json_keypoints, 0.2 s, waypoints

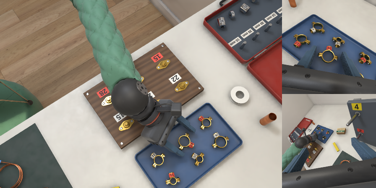R 596 -404 291, 86 11 -49, -5 -95 -31, 110. L 970 -199 26, 71 -35 -62, -45 -90 0, 63. Camera 860 -332 708, -2 36 -93, 100 3 -1
{"right": {"points": [492.4, -418.1, 350.2, 599.1, -342.7, 310.7, 592.6, -466.3, 271.0]}, "left": {"points": [885.7, -156.3, 100.3, 952.0, -235.5, 26.5, 988.8, -161.5, 26.4]}}

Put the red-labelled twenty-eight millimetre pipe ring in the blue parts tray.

{"right": {"points": [492.5, -418.2, 349.9, 599.2, -342.9, 310.5, 592.7, -466.5, 270.9]}, "left": {"points": [881.6, -154.1, 114.1, 947.9, -233.3, 40.4, 984.7, -159.3, 40.4]}}
